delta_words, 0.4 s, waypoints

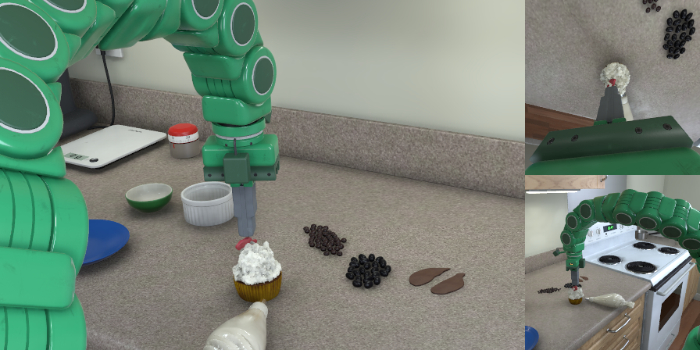R -60 494 1088, -1 100 0, 99 1 -14, 0. Camera 1517, -3 36 93, 100 8 0

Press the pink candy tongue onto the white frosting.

R down 14 away 1
